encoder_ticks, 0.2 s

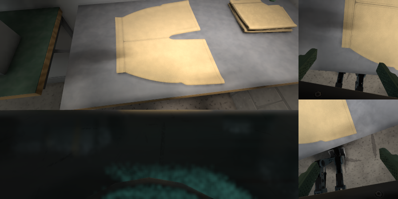R joints 9 137 39 103 134 -88 37, 448 -298 1115, 0 0 -100, 0 -100 0, 110. L joints 148 24 -99 78 114 -98 54, 557 136 1071, 0 0 -100, 0 -100 0, 110. Torso joints 352. Base. Head 0 69. Camera 188 0 1226, 36 0 -93, 0 -100 0
2156,3606,2494,3217,3567,1047,2468,110,3736,2327,926,2938,3342,933,2658,110,352,0,0,2048,2047,2831

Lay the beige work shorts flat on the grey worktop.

2156,3606,2494,3217,3567,1047,2469,110,3736,2327,926,2938,3342,932,2658,110,352,5,-33,2064,2047,2831
